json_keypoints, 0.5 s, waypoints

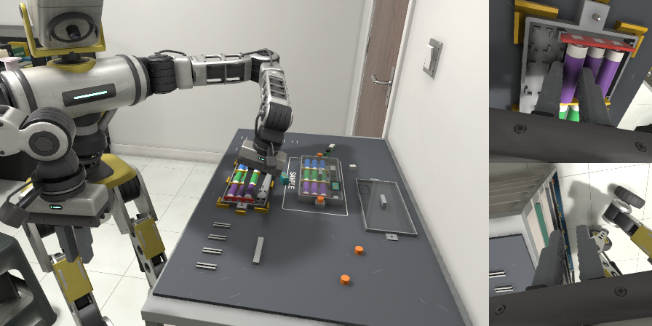R 400 -179 120, 0 0 -100, -77 -64 0, 15. L 360 262 37, -22 -16 -96, -79 -55 27, 17. Base. Camera 903 -313 516, -62 64 -45, 71 71 1
{"right": {"points": [400.1, -179.3, 239.8, 413.1, -167.9, 119.7, 386.4, -190.1, 119.8]}, "left": {"points": [386.6, 281.6, 151.9, 345.6, 251.9, 41.6, 374.8, 272.2, 31.5]}, "base": [0.0, 0.0, 0.000]}

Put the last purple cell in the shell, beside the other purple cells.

{"right": {"points": [400.2, -179.4, 239.7, 413.1, -168.0, 119.7, 386.5, -190.2, 119.7]}, "left": {"points": [386.8, 281.3, 152.3, 339.7, 247.7, 44.0, 380.8, 276.2, 29.7]}}
